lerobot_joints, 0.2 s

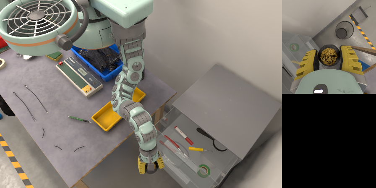R joints 22 9 23 27 45 -35 19, 615 -239 219, 37 -19 -91, -50 -87 -2, 52. Torso joints 595. Camera 757 -440 1087, -41 40 -82, 71 71 0
{"j1.pos": 21.9, "j2.pos": 9.3, "j3.pos": 22.8, "j4.pos": 26.6, "j5.pos": 45.4, "j6.pos": -35.1, "j7.pos": 19.0, "grip.pos": 59, "t1.pos": 595.2}

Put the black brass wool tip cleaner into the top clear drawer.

{"j1.pos": 12.8, "j2.pos": 9.4, "j3.pos": 25.7, "j4.pos": 26.5, "j5.pos": 50.6, "j6.pos": -34.8, "j7.pos": 22.4, "grip.pos": 50, "t1.pos": 594.2}
